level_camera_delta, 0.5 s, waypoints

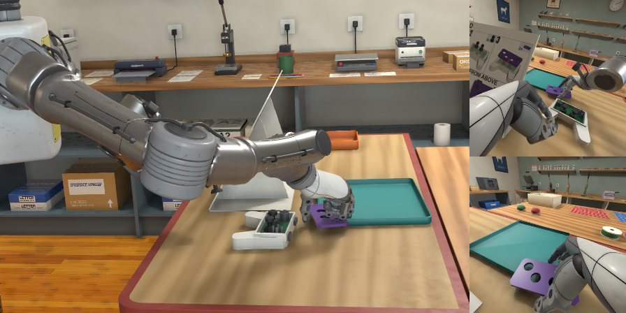R 170 529 1418, -2 87 50, 100 1 3, 51, tips 11 5 134, 16 97 136, 7 47 80, -11 43 71. L -71 442 1434, 36 72 -59, -86 0 -51, 6, tips 16 -35 134, 17 -64 135, 7 -49 68, -12 -46 60. Base. Camera 553, -2 26 96, 100 6 0

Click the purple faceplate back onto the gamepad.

R500500500500500500490t500506500i500493499m500500500r500500500 L500500500500500500494t504488497i502512496m500500500r500500500 B500500500
